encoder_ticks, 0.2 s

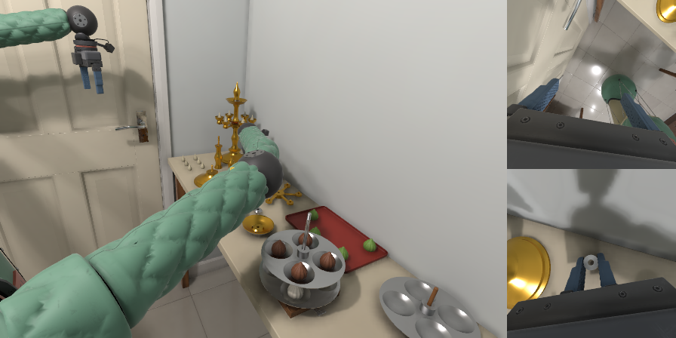R joints 97 -5 -104 47 -100 58 49, 1072 232 30, 56 11 -82, 18 -98 0, 22. L joints 14 117 11 111 124 -102 24, 512 559 357, 0 0 -100, 0 -100 0, 110. Torso joints 494. Base. Camera 161 -530 521, 69 60 -40, 68 -73 6
3155,1989,860,2584,908,2709,2604,22,2202,3377,2175,3311,3459,886,2324,110,494,0,0,2048

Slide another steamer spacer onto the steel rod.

3183,2008,871,2617,917,2731,2608,0,2203,3377,2175,3312,3459,886,2325,110,495,0,0,2048
